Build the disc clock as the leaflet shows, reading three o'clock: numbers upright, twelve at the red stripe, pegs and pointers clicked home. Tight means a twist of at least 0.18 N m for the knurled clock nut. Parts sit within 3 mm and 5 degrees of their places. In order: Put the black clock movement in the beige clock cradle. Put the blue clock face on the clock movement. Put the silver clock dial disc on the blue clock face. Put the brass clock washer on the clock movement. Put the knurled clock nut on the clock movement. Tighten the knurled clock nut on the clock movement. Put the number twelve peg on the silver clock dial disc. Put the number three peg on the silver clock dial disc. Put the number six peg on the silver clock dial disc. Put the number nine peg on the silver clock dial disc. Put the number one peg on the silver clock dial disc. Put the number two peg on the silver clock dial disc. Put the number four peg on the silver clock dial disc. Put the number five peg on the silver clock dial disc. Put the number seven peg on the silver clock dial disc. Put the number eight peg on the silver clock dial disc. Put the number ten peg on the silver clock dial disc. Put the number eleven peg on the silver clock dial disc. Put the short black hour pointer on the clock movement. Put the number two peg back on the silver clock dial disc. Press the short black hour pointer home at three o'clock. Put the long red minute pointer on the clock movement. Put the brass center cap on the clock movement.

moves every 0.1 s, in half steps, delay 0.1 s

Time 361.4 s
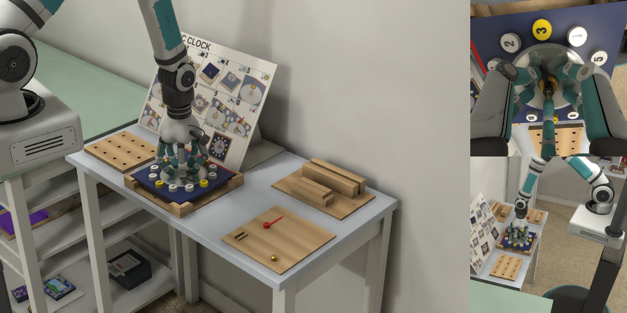C529 R461711622500600500404500528044t500470647i528490647m518524647r483524647l471491647e436553596

R499500496502514499500
R499498496500512500500
R498498494501510502500
R496498495501506502500
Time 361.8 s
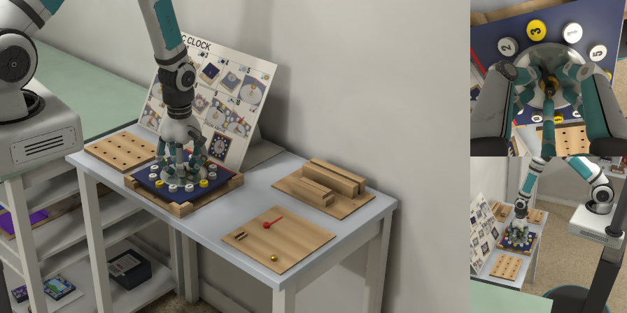C529 R462711622500600500407500537044t500470647i528490647m518524647r483524647l471491647e436553596

hold
hold
hold
R498500494500508500500
R498500494500516500500
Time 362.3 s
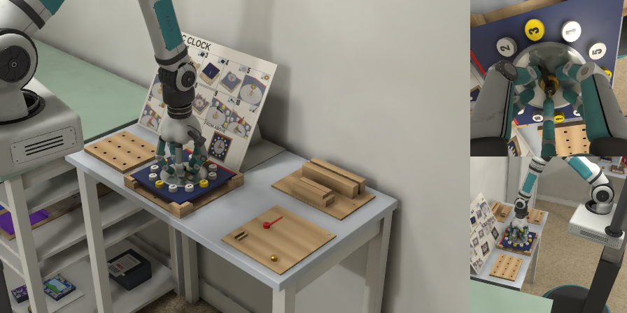C529 R461711622500600501408500538044t500469647i528490647m518524647r483524647l471491647e436553596

R497500492498520501500
R495498493498520501500
R495500491500520500500
R494500489501520502500t500502499
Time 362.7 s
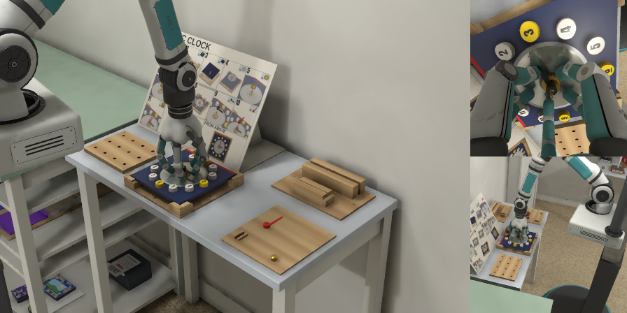C529 R462711623501600501414500550044t500469647i528490647m518524647r483524647l471491647e436553596

R492500490499518503500
R492500488499516503500
hold
hold
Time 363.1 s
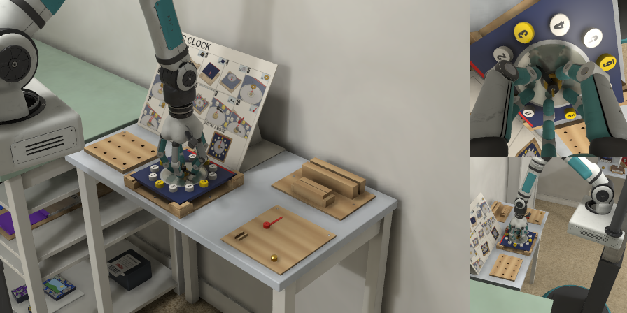C529 R463711623501600502420500559044t500470646i528490647m518524647r483524647l471491647e436553596

Rt500501500
hold
R489502487496500501500
R489502487496488501500
R489502487499474503500
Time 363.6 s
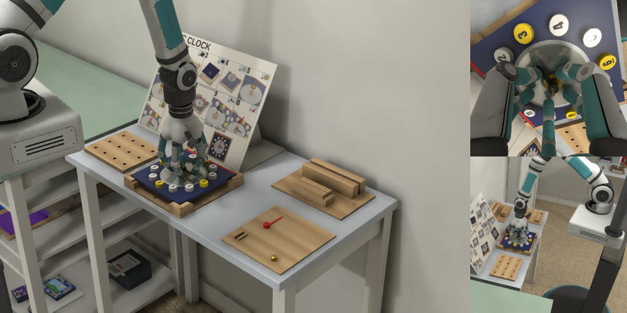C529 R462711623501600501418501558043t500471646i528490647m518524647r483524647l471491647e436553596

R492502488499462503500t500500501
R492502490499456503500
R495500491498456501500
R498498494500458500500t500501499
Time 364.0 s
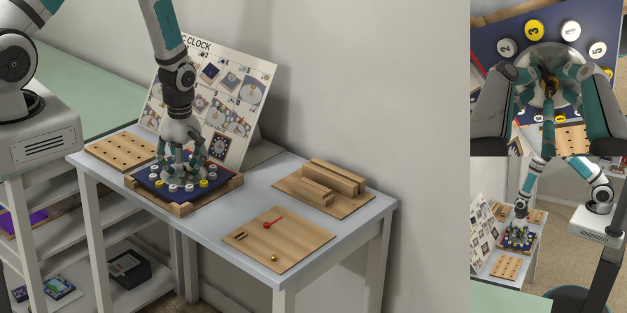C529 R461711622500600501405500532044t500470647i528490647m518524647r483524647l471491647e436553596

R499490496500466500500
R499482498500476500500
R499474498500488500500
R499468498t500499500
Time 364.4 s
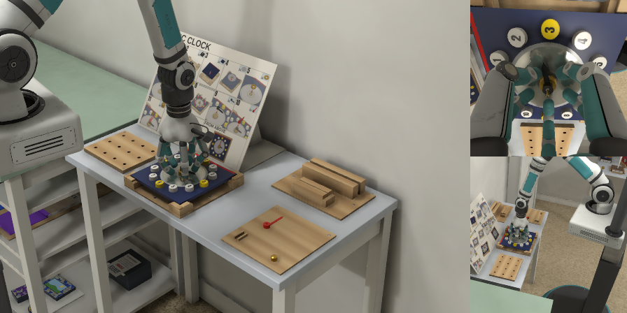C529 R461709622500600500400500509043t500471646i528490647m518524647r483524647l471491647e435550594

R499468498
R499472498
R501482497
R501490497
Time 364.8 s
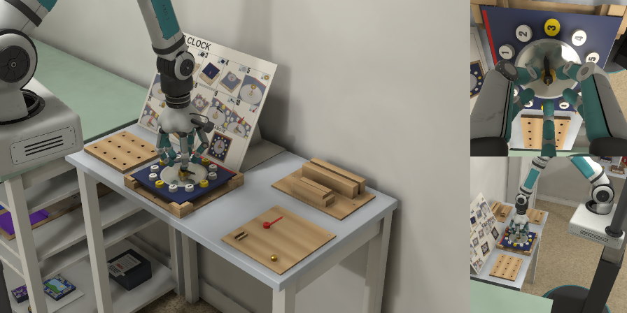C529 R461703622500600500400500509044t500470646i528490647m518524647r483524647l471491647e432546592

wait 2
R499498498
hold
Rt500510500i495502500m497495500r503496500l505502500
Rt500513501
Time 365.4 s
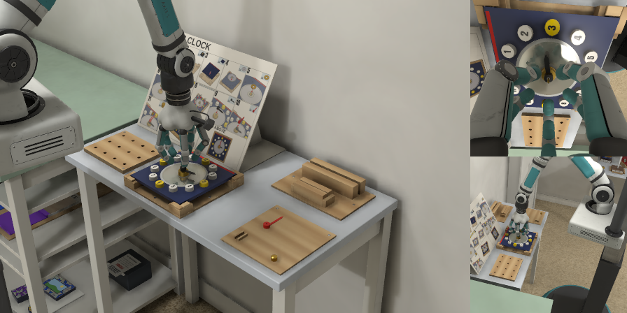C529 R461702622500600500400500509044t500470646i528490647m518524647r483524647l471491647e432546592

Rt500521493r503496500
Rt500525487
Rt500525484l501500500
Rt500521486
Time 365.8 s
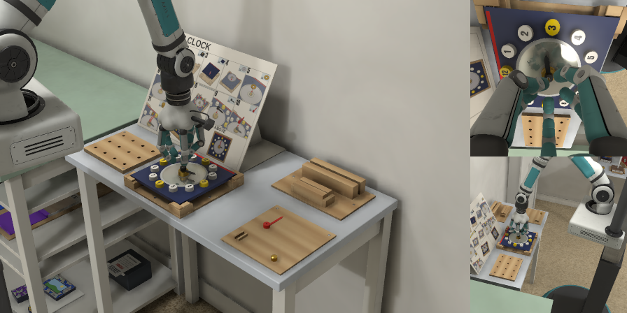C529 R461702622500600500400500509019t500497638i524492647m515520647r486520647l476492647e432546592

Rt500518486
Rt500515486
Rt500510488
Rt500505492
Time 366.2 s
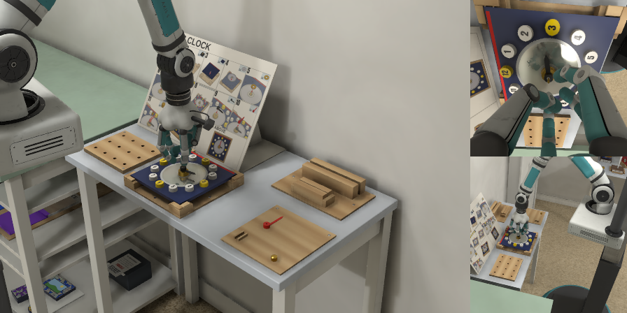C529 R461702622500600500400500509030t500520620i524492647m515520647r486520647l476492647e432546592

Rt500502495
Rt500500497
Rt500500498
R499500498
R499506498500504500500
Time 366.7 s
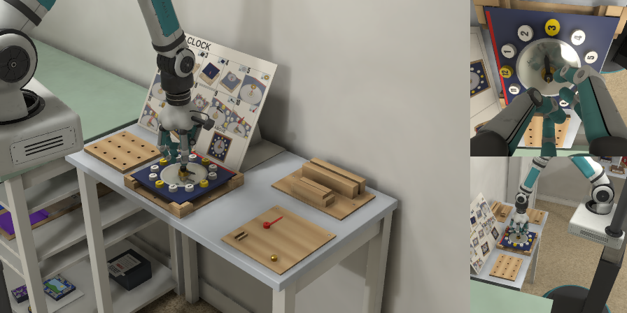C529 R461702622500600500400500509032t500523613i524492647m515520647r486520647l476492647e432546592

R499512498500508500500t500500501
R501516496500508500500
R501516496500508500500
R501514497t500500501
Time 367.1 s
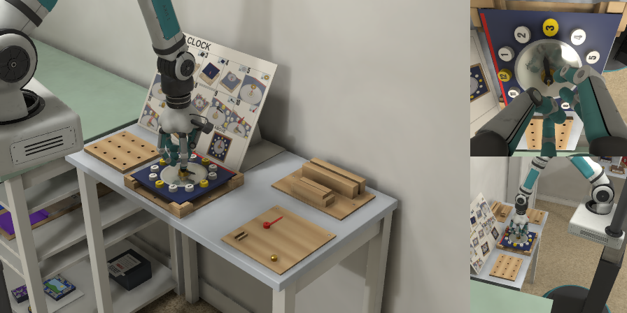C529 R461705622500600500401500514032t500523613i524492647m515520647r486520647l476492647e434549593

R499512498
R499510498
R499510498
R499510498
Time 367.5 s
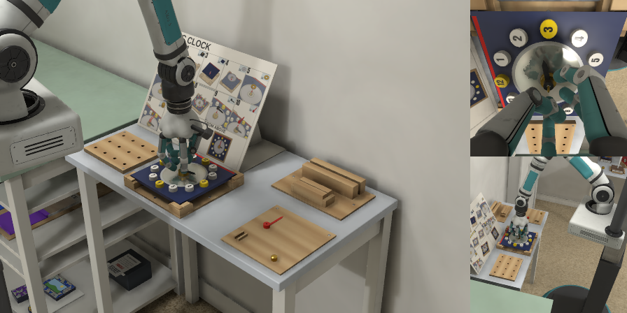C529 R461708622500600500401500516032t500523614i524492647m515520647r486520647l476492647e435551595

R499506498
R499502498
hold
hold
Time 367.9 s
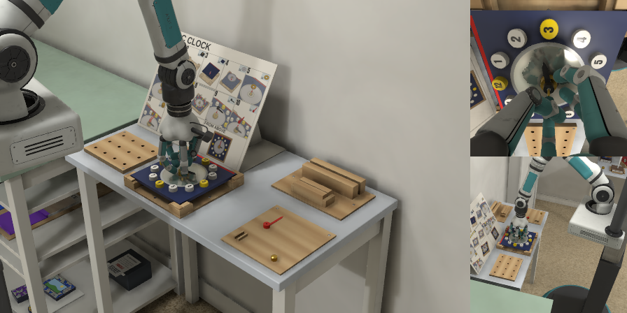C529 R461710622500600500401500516032t500523614i524492647m515520647r486520647l476492647e436552595

hold
hold
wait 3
Ri492503500m495493500r505493500l508503500
Ri491503499m494492499r506492499l509503499
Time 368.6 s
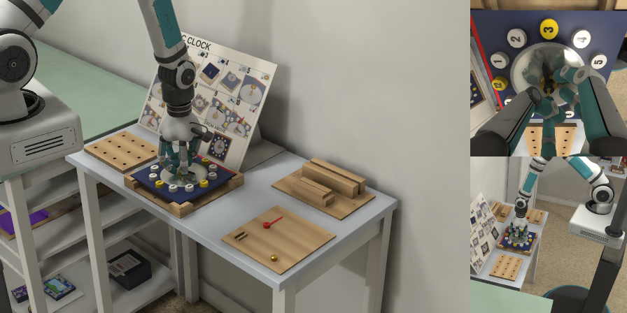C529 R461710622500600500401500516032t500523614i523492647m514519647r486520647l477492647e436552595

Ri490504498m493491498r506491498l510503498
Ri488504495m492490495r508489495l512504496
Ri488504495m492490495r508489495l512504496
R501496497i488504495m492489494r508489494l512504495
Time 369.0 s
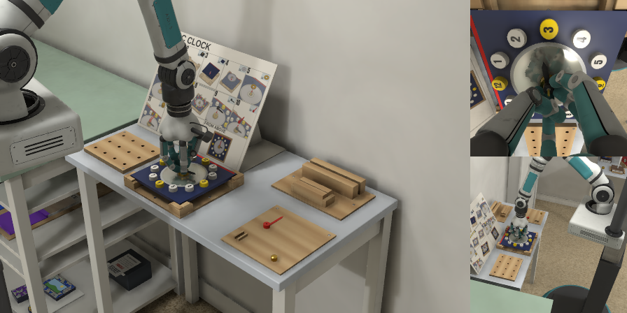C529 R461710622500600500401500516017t500523614i514495646m508511646r492511646l486495646e436552595

Ri487504494r509489493l513505493
Ri487505493m492490493
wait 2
Rt500489515
Rt500488516
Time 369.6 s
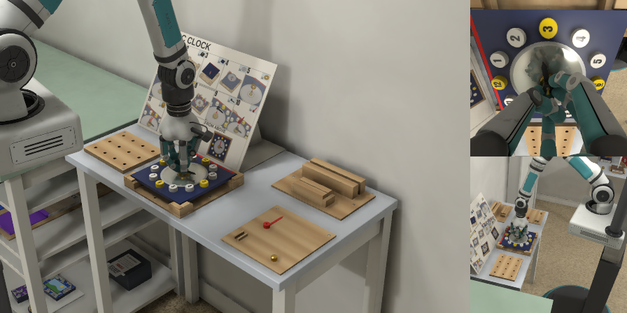C529 R461709622500600500401500516016t500523615i514495647m507510646r492510647l487495647e436552595

Rt500490514
Rt500495507
Rt500496505
Rt500495505
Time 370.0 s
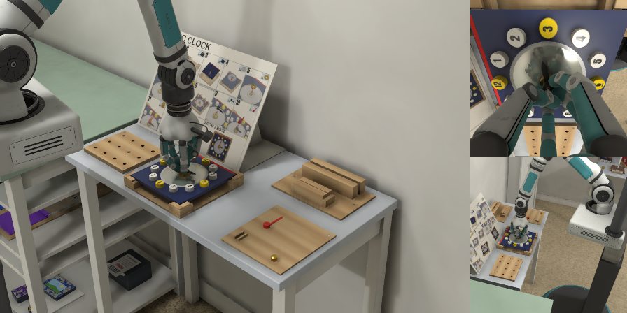C529 R461709622500600500401500516010t500514629i514495647m507510646r492510647l487495647e435552595

Rt500494501
hold
hold
R501500497t500501498
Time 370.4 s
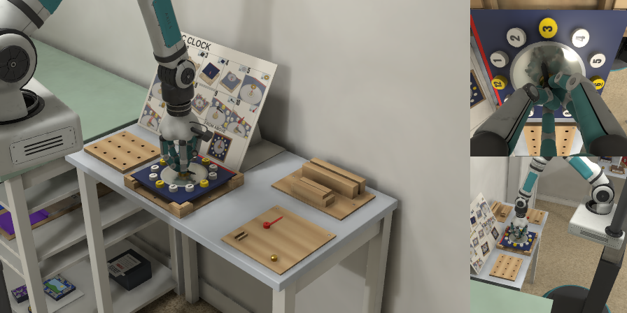C529 R461709622500600500401500516007t500511627i513495647m507509646r492509646l487496647e435552595

Rt500503494
hold
Rt500495506
Rt500491512
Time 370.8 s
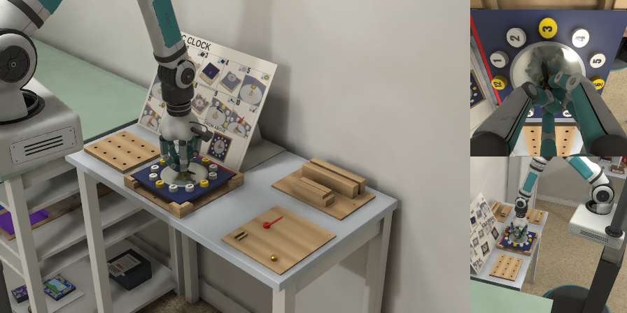C529 R461709622500600500401500516008t500513623i513496647m507509646r492509646l487496647e435552595

Rt500491512
Rt500490512
Rt500483516
Rt500475520
Rt500469522
hold
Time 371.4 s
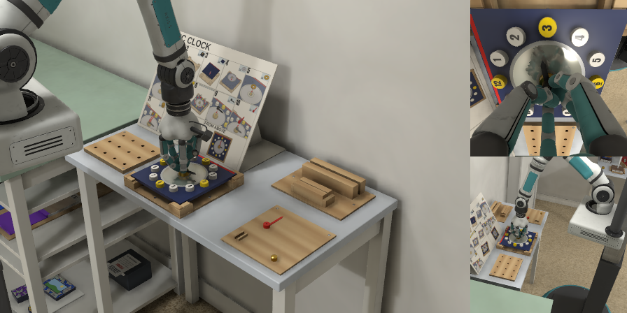C529 R461709622500600500401500516005t500510631i513495647m507508646r492508646l487495647e435551595

Rt500489510
R505506496t500484512
Rt500480513
Rt500477514
Rt500477515
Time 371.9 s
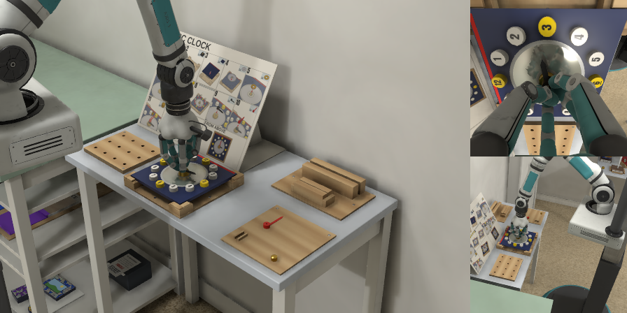C529 R461709622500600500401500516003t500508631i513496647m508507645r492507646l487495647e435551595

Rt500496503i505498500m504506500r496505500l495498500
Rt500505495i508498500m504507500r495507500l492498500
Rt500513485i508498500m504507500r496507500l492498500
Rt500511487m505507500r495507500
Ri500500501m502503500r498503500l500500501
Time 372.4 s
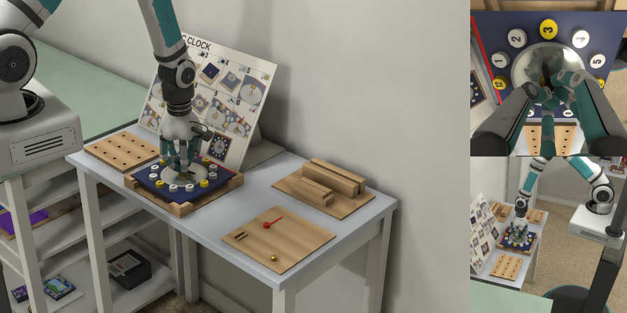C529 R462709622500600500401500516018t500517621i520494646m511513645r488513645l480493647e436552595

Ri497501500m500501501r500501501l503501500
Rm498500502r502499501
hold
Ri499500500l501501500
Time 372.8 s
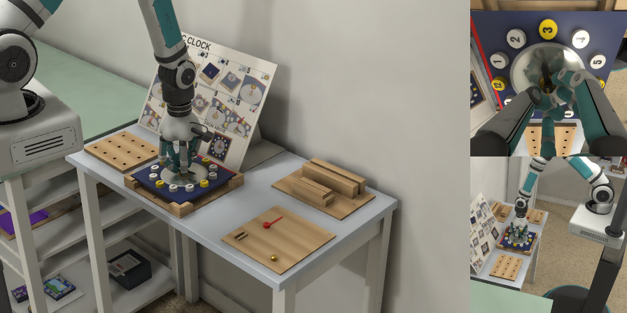C529 R461709622500600500401500516024t500521616i518495647m512515646r488515646l482494647e436552595

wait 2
R499500498
R499502498
R499504498
R499504498
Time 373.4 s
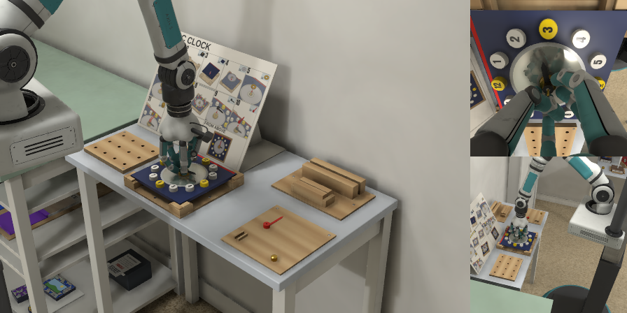C529 R461710622500600500401500516023t500521616i518495647m511515646r489515646l483494647e436552595

hold
hold
R499496496i500499499
R499494496l500500499
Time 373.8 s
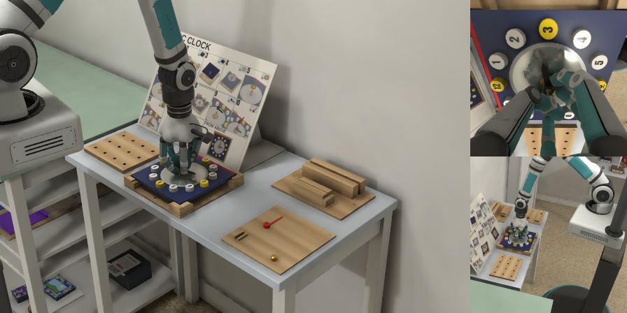C529 R461710622500600500401500516022t500521616i517495647m511515646r489515646l483494647e436552595

hold
R501496497
hold
Ri500501501l500500501
hold
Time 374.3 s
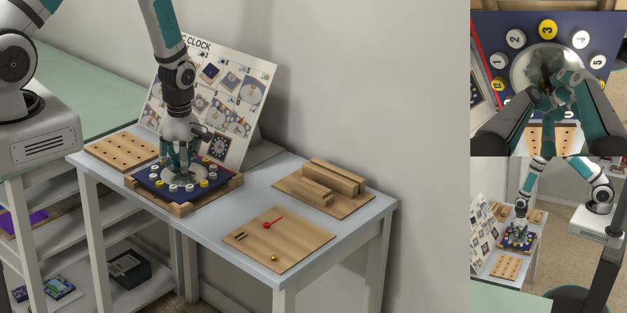C529 R461710622500600500401500516023t500521616i518494647m511515646r489515646l483494647e436552595

hold
hold
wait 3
Rt500496508i499500500l501500500
Rt500475531i496501500m498497500r502498500l505501500
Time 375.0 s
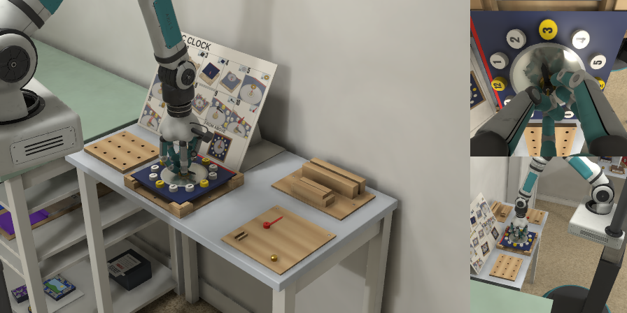C529 R461710622500600500401500516022t500521616i517495647m511515646r489515646l483494647e436552595

Rt500476529i495501500m497496500r503497500l505502500
Ri495502499m497496500r503497500l506502499
Ri494502499m497496500r503496500l501501499
Ri499500500m496495500r504496500
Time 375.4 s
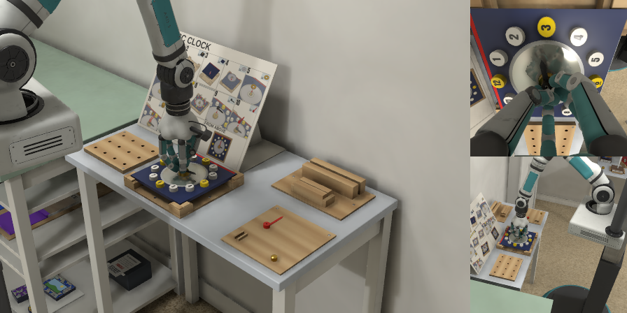C529 R461709622500600500401501516013t500512635i514496647m510512647r490513647l485495648e435551595

Rm495495499r505495499
Rm494494498r505494499
R506508498m493492500r506494498
R506510498m493492500r507492500
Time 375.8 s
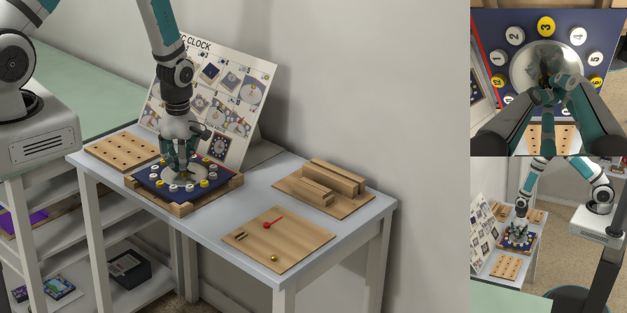C529 R461708622501600500401501516010t500512636i514495648m509510649r491510649l485495647e435551595

R506512498t500489510i493503497m491491496r509491497l506502497
Rt500496505i483506490m486484484r513484486l516505490
Rt500502500i473509481m479475473r520476474l526508482
Rt500506495i469510474m477472466r523471467l530509476
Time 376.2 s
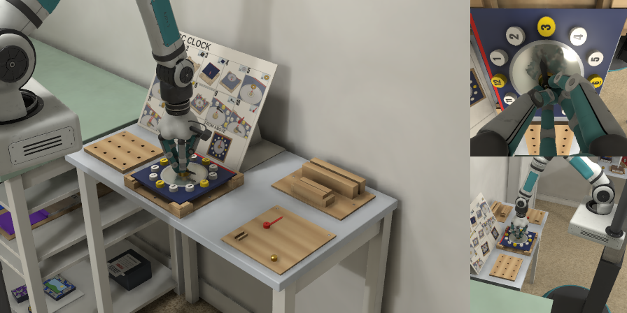C529 R461709622501600500401501516008t500514636i512497647m508507650r492508650l487496646e435551595

Rt500504497i470508475m477473470r522472470
Rt500502498i472508477m477475473r522474473l529509478
Rt500496504i480506485m481483483r517481482l521508486
Rt500492505i486504490m485488488r513487488l515506491
